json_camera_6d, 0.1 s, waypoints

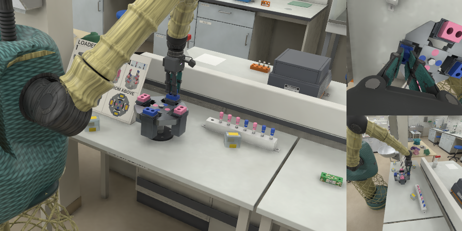R -2 -112 1730, -7 88 47, -50 37 -78, 15. Base. Camera 881, 7 -88 -46
{"arm": {"position": [-0.002, -0.112, 1.730], "rotation": [0.865, 0.286, -0.413, -0.497, 0.374, -0.783], "gripper": 0.015}, "base": [0.000, 0.000, 0.000]}

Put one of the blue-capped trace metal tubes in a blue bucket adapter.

{"arm": {"position": [-0.002, -0.108, 1.732], "rotation": [0.868, 0.280, -0.410, -0.493, 0.377, -0.784], "gripper": 0.009}, "base": [0.000, 0.000, 0.001]}
